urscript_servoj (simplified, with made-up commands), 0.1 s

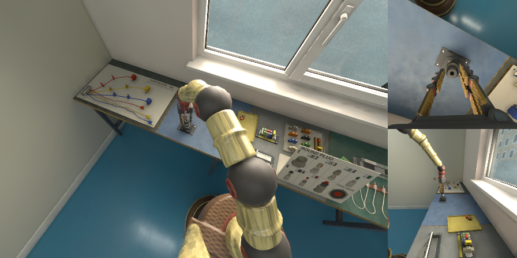R joints -45 48 26 64 0 41 16, 526 502 111, 0 -1 -100, -49 87 -1, 42. Torso joints 378. Camera 38 226 1049, 42 19 -89, 41 -91 0
servoj([-0.7925, 0.8462, 0.4557, 1.1189, -0.0077, 0.7155, 0.2875])
rq_move(174)
set_torso([0.378])

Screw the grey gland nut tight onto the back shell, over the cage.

servoj([-0.7930, 0.8458, 0.4554, 1.1186, -0.0091, 0.7165, -0.1830])
